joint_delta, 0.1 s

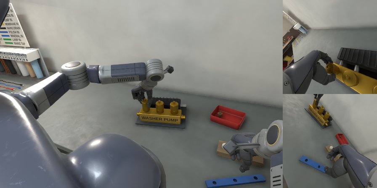R joints 83 61 -70 103 78 -79 -23, 448 -340 96, 0 0 -100, 84 54 0, 27, tips 15 26 124, 24 68 126, 6 68 125, -10 40 67, -21 39 60. L joints 4 89 -92 58 58 -107 118, 597 90 109, 1 0 -100, -38 -93 0, 34, tips 14 -22 124, 24 -71 126, 7 -72 125, -10 -40 66, -21 -39 60. Torso joints 589. Base. Camera -1 -334 594, 69 51 -51, 54 -84 -11

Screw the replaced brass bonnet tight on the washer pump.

R501499500502500500501499t500500500i500500500m500500500r500500500l501500500 L518502494533495522468483t501486497i498508498m499507497r500500500l500500498 B500500500
